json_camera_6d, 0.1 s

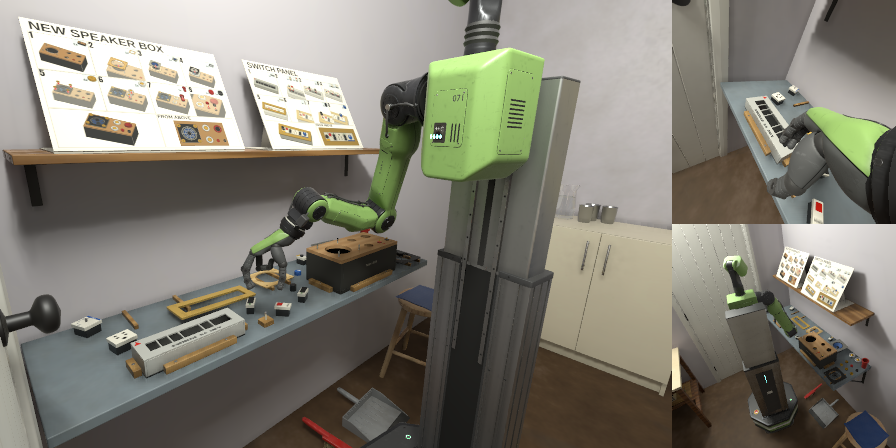R -172 145 837, -2 100 4, -99 -3 11, 57, tips 15 11 124, 24 83 126, 6 83 125, -10 41 66. Base. Camera 1271, 3 -97 -25
{"arm": {"position": [-0.172, 0.145, 0.837], "rotation": [-0.107, 0.042, -0.993, -0.994, -0.027, 0.106], "gripper": 0.057, "thumb": [0.015, 0.011, 0.124], "index": [0.024, 0.083, 0.126], "middle": [0.006, 0.083, 0.125], "ring": [-0.010, 0.041, 0.066]}, "base": [0.000, 0.000, 0.000]}

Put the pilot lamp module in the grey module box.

{"arm": {"position": [-0.169, 0.153, 0.880], "rotation": [-0.113, 0.101, -0.988, -0.993, -0.039, 0.109], "gripper": 0.057, "thumb": [0.015, 0.010, 0.124], "index": [0.024, 0.083, 0.126], "middle": [0.006, 0.083, 0.125], "ring": [-0.010, 0.040, 0.067]}, "base": [0.000, 0.000, 0.000]}
